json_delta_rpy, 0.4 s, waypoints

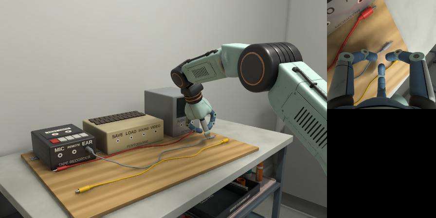R 609 -241 925, 3 -45 -89, -90 -40 18, 22, tips 0 -19 133, 16 9 132, -17 10 132. Base. Camera -69 505 1256, 76 -61 -24, -63 -78 0

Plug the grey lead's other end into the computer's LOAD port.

{"arm": {"position": {"x": 1.4, "y": -27.1, "z": -26.8}, "rotation": {"roll": -0.1, "pitch": -0.1, "yaw": -3.6}, "thumb": {"thumb_x": 0.0, "thumb_y": 0.1, "thumb_z": 0.0}, "index": {"index_x": 0.5, "index_y": 0.2, "index_z": -0.1}, "middle": {"middle_x": 0.3, "middle_y": -0.4, "middle_z": -0.1}}, "base": {"forward": -0.1, "left": 0.0, "turn_left": 0.0}}
